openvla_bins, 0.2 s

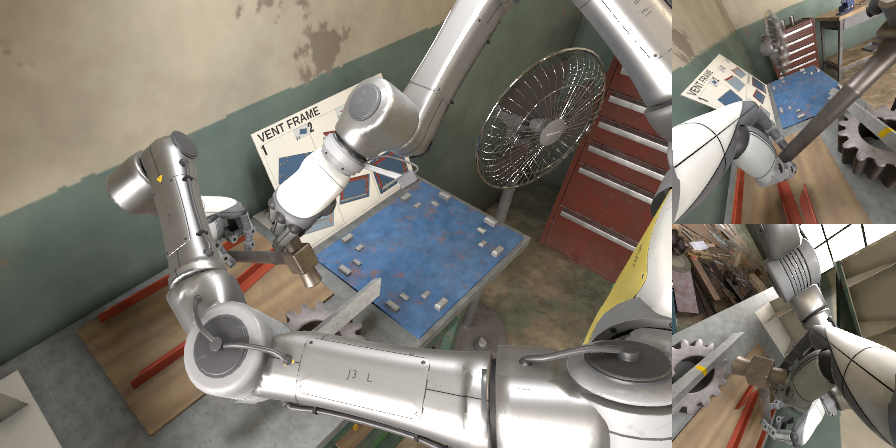R -68 20 743, -32 48 82, -66 51 -55, 12, tips 16 32 134, 18 73 135, 7 49 68, -11 47 60. L -181 56 910, 19 83 53, -66 51 -56, 11, tips 15 -31 134, 17 -69 135, 6 -47 80, -11 -43 71. Base. Camera 834, 0 -73 -68

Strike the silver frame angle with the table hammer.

128 128 128 128 128 128 0 128 128 128 128 128 128 128 128 128 128 128 128 128 128 128 128 128 128 15 128 126 129 128 131 128 128 128 128 128 128 128 128 128 128
